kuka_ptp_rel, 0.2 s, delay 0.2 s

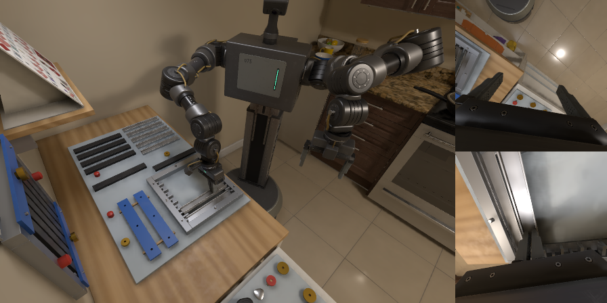R joints 91 2 -108 71 -64 6 6, 588 -4 898, 7 15 -99, -42 -89 -17, 4. L joints 133 38 -131 102 -72 30 147, 518 345 1119, 0 0 -100, 0 100 0, 110. Torso joints 758. Base. Camera 1106 262 1621, -69 -28 -66, -41 91 4

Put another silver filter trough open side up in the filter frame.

R: PTP_REL {A1 -0.28, A2 -3.91, A3 -2.38, A4 -6.26, A5 -2.26, A6 3.23, A7 -2.26}
R: GRIP(9.0)
L: PTP_REL {A1 0.03, A2 -0.11, A3 0.08, A4 0.09, A5 -0.02, A6 0.01, A7 0.19}
